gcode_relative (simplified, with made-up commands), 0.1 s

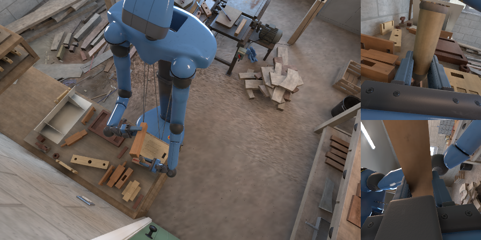R 395 105 1152, -45 87 20, 17 30 -94, 40. L 529 176 945, 15 -99 -5, -99 -15 0, 29. Base. Camera 708 503 2443, -37 -15 -92, -49 87 5

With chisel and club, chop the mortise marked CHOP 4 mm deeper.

T1 G91 G1 X0.0 Y0.0 Z0.0 A0.0 B0.0 C0.0 S30.2
T2 G91 G1 X-0.3 Y0.3 Z-1.2 A0.0 B0.0 C0.0 S0.0
